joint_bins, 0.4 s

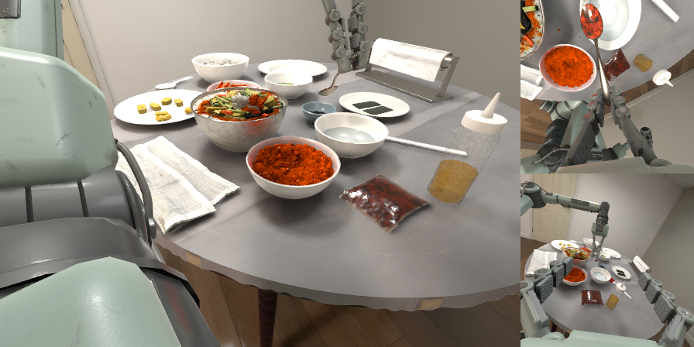R joints 68 42 -23 140 -98 58 20, 389 16 333, 38 92 -7, 92 -36 15, 116. L joints -18 123 34 90 -36 93 82, 473 316 219, -2 -40 -92, 87 -46 18, 9. Torso joints 178. Camera 121 70 304, 49 65 -58, 80 -60 0

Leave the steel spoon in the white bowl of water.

128 128 128 128 128 128 128 255 93 171 130 127 121 110 120 1 128
